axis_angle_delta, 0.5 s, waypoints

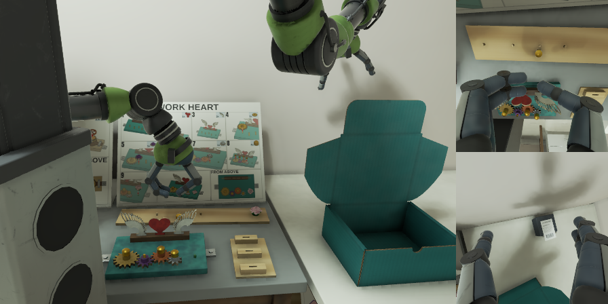R 730 -423 348, 56 -20 -81, 21 -91 37, 126, tips 0 -75 146, 12 74 147, -12 74 147. L 318 -41 89, 0 5 -100, 26 -96 -5, 15, tips 0 16 129, 12 -16 130, -12 -15 130. Base. Camera -356 -357 463, 91 24 -33, 27 -96 3

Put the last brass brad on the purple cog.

right position: 0.0 0.0 0.0; rotation: -0.66 0.73 0.17 0.1
left position: 3.4 -0.1 -5.4; rotation: -0.19 -0.01 0.98 12.6; gripper: 1.5; thumb: 0.0 0.0 0.0; index: 0.0 0.0 0.0; middle: 0.0 -0.1 0.0
base: 0.0 0.0 0.0
